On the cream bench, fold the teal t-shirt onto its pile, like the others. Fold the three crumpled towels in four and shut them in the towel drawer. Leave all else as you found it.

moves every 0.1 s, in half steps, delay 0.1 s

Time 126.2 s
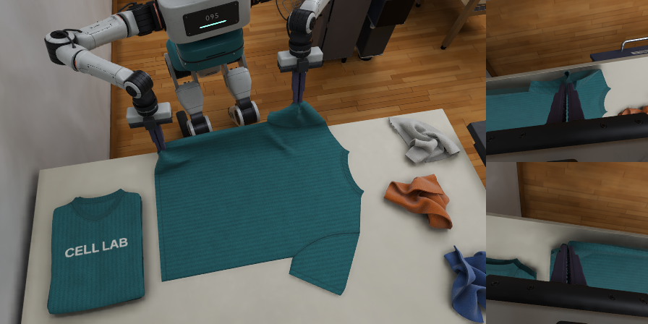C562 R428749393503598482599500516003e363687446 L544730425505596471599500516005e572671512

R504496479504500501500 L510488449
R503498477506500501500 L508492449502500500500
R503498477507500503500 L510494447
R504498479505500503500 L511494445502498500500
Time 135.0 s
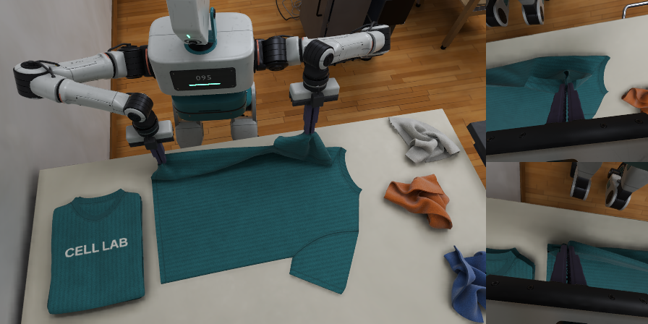C562 R430748382501600494599500516003e357676406 L549727396504597477599500516005e599691455

L500500502
hold
hold
R500500500
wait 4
R500498498504500501500 L502500491504500501500
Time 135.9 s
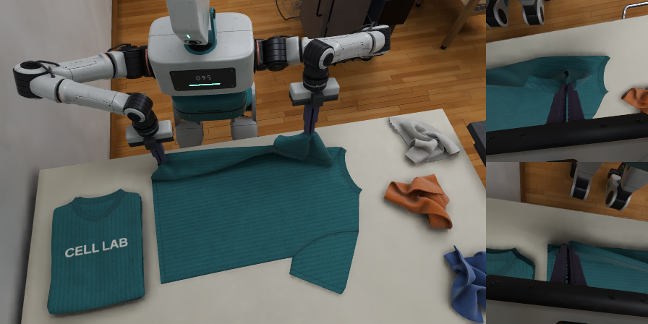C562 R430748382501600494599500516003e357676406 L549727396504597477599500516005e599691456

R501498496511500502500 L504502479511500502500
R501498494517500503500 L506506468515500503500
R500498492521500504500 L507508462517500503500
R502496489523500503500 L508510458521500502500
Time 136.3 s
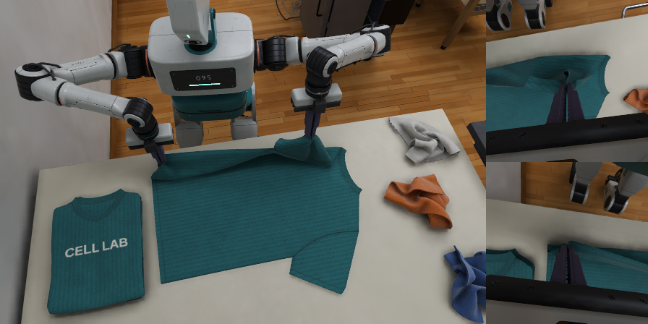C562 R430748381499600506599500516003e360677403 L550728390502599488599500516005e597687450

R503498487523500503500 L509514455523500502500
R501500485523500503500 L509518455521500504500
R501500485524500505500 L508518458521500504500e474478450
R503502483524500505500 L508522460521500504500e471480449
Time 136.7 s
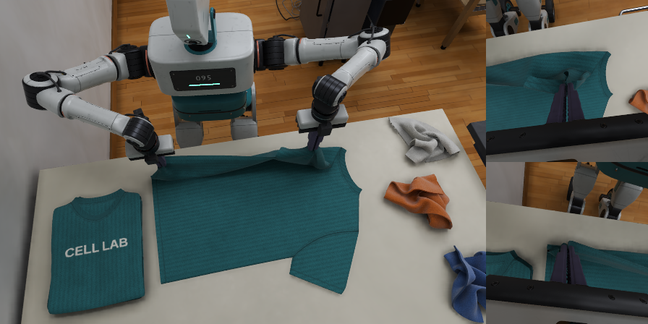C562 R431747378496597524599500516003e367680397 L552731380499600506599500516005e591681438

R504506479521500504500 L506526460519500502500
R504512479521500502500 L506532460519500502500
R504516479521500504500 L507534462519500502500
R503518477521500504500 L507538464519500502500
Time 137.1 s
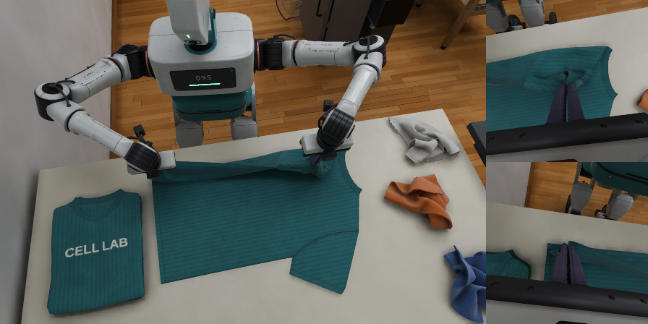C562 R432749373494591541599500516003e375684390 L553738371496597522599500516005e584680425

R504518479519500504500 L506540468517500503500
R503520483519500504500 L505542473517500503500
R503520485519500502500e541522479 L505542474517500503500
R501522485517500503500 L503544477517500503500
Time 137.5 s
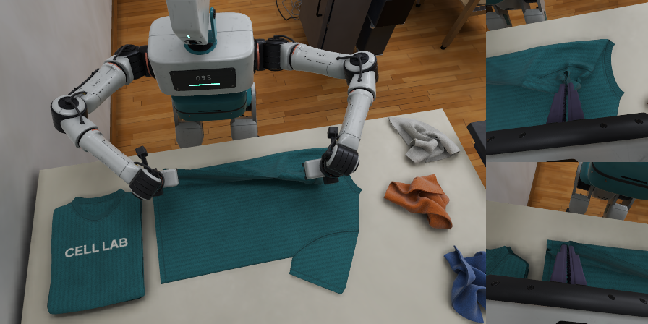C562 R432754369492583555599500516003e384690384 L554747365494593536599500516005e577685413

R502522487515500503500 L504546481515500501500
R502524489513500503500 L503546483513500502500
R500522492511500504500 L503542485513500502500
R501520494509500502500 L502534491510500500500
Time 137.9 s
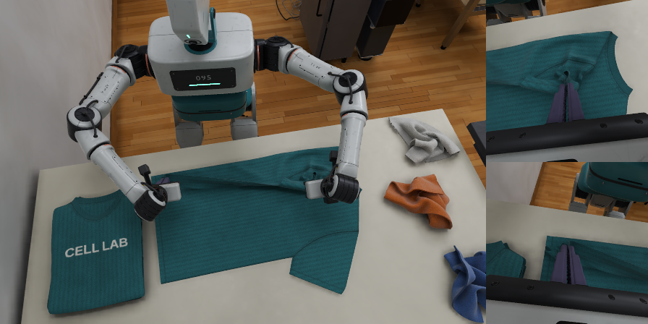C562 R433759367490577563599500516003e392696381 L555757361492588547599500516005e570692404

R499514496508498500500 L501526496506500501500
R500508500 L502514498
R500502500
hold
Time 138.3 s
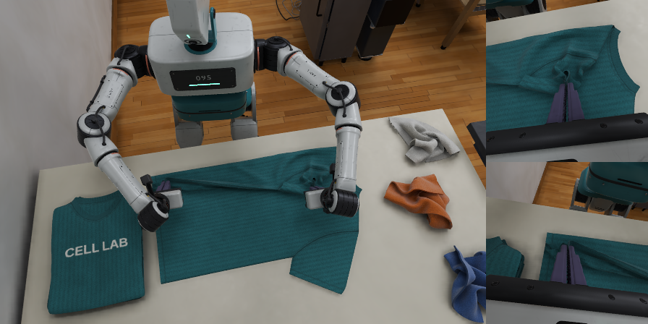C562 R433761366489574566599500516003e394699380 L555761360492587549599500516005e568695402

hold
hold
R500494500 L500488500
R500486500e503484504 L500474502
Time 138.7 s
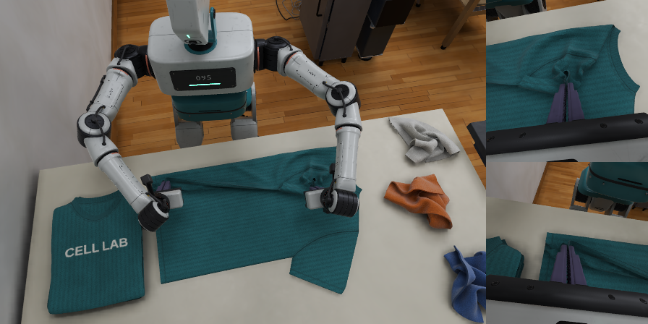C562 R433760366489574566599500516003e394699380 L555760360492587549599500516005e568694402

R500478500e505476505 L499460504e497474507
R498474502e503474505 L498452509
R498472502e504472507 L498444511498500498500
R499470504e506470507 L499442515
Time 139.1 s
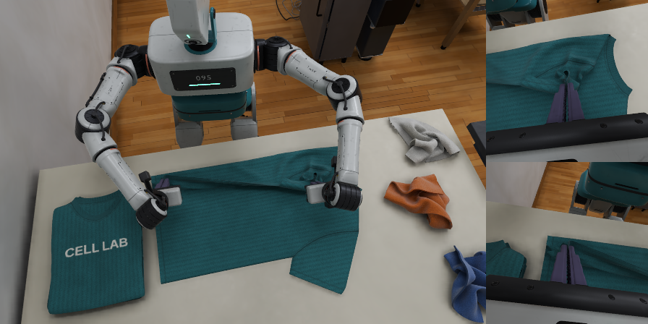C562 R433755367489575566599500516003e395693381 L555749362492587548599500516005e569688404

R497470507e504470507 L497444517e500458518
R497472507e502472508 L498446519500500500500e494450520
R497474507e502474508 L496446521e495452524
R497476507e502476508 L497450523498500500500e495456526
